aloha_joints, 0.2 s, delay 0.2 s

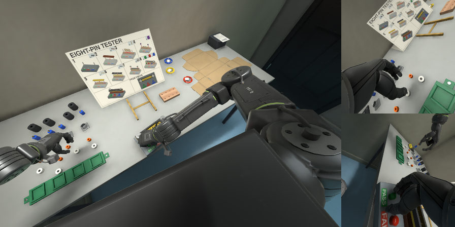R joints 64 36 -112 126 19 -48 42, 321 -3 851, 11 -3 -99, 34 94 1, 36, tips 15 7 105, 20 56 106, 5 56 105, -8 34 56, -18 33 50. L joints 78 85 -106 130 37 -43 57, 415 296 935, 0 0 -100, -98 20 0, 28, tips 13 -19 104, 20 -60 105, 5 -60 106, -8 -34 55, -18 -33 50. Torso joints 784. Base. Camera 116 -26 1438, 47 -21 -86, -40 -92 0
[1.356, 1.480, -1.850, 2.272, 0.654, -0.755, 0.986, 0.35, 0.013, -0.019, 0.104, 0.020, -0.060, 0.105, 0.005, -0.060, 0.106, -0.008, -0.034, 0.055, -0.018, -0.033, 0.050, 1.123, 0.633, -1.952, 2.206, 0.339, -0.839, 0.737, 0.44, 0.015, 0.007, 0.105, 0.020, 0.056, 0.106, 0.005, 0.056, 0.105, -0.008, 0.034, 0.056, -0.018, 0.033, 0.050, 0.784, 0.000, 0.000, 0.000]

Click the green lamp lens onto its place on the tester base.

[1.358, 1.483, -1.849, 2.275, 0.659, -0.758, 0.983, 0.35, 0.013, -0.019, 0.104, 0.020, -0.060, 0.105, 0.005, -0.061, 0.106, -0.008, -0.034, 0.055, -0.018, -0.033, 0.049, 1.216, 0.611, -2.071, 2.188, 0.308, -0.702, 0.539, 0.26, 0.012, 0.022, 0.104, 0.020, 0.056, 0.106, 0.005, 0.056, 0.105, -0.008, 0.034, 0.056, -0.018, 0.033, 0.050, 0.782, 0.000, 0.000, 0.000]
